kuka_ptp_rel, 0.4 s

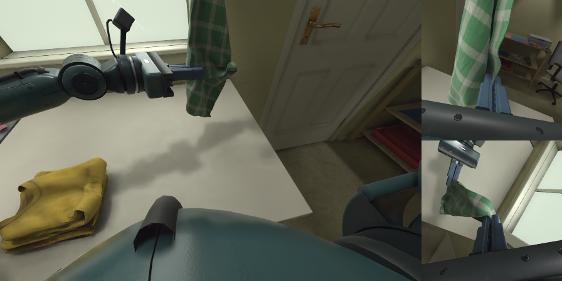R joints 126 24 -70 57 -73 103 -94, 513 -115 1288, 34 41 -85, 53 66 53, 2. L joints 88 38 -84 112 95 -15 -5, 463 -73 1054, 26 -95 -18, -97 -26 -1, 2. Torso joints 299. Base. Head -14 48. Camera 105 -19 1224, 64 -16 -75, -24 -97 0

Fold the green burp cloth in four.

R: PTP_REL {A1 0.36, A2 0.88, A3 -1.41, A4 2.11, A5 -2.00, A6 -1.21, A7 5.82}
R: GRIP(0.0)
L: PTP_REL {A1 -0.68, A2 -1.15, A3 8.25, A4 -7.49, A5 18.45, A6 -19.13, A7 -18.82}
L: GRIP(0.0)
